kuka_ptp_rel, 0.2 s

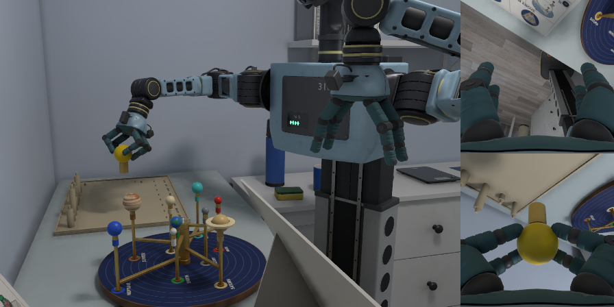R joints 91 119 -91 126 95 -58 -103, 383 -449 180, 52 15 -84, -30 95 -1, 29, tips 19 -23 109, 19 23 110, -19 22 109, -19 -23 109. L joints 113 68 -84 120 -68 109 -35, 371 262 307, 0 0 -100, 0 -100 0, 112, tips 19 66 131, 19 -66 131, -19 -66 131, -19 66 131. Torso joints 720. Base. Camera 1007 615 448, -69 -70 -21, -71 70 0

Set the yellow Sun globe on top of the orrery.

R: PTP_REL {A1 1.11, A2 -6.65, A3 -0.18, A4 1.55, A5 2.71, A6 -1.53, A7 -4.31}
R: GRIP(14.7)
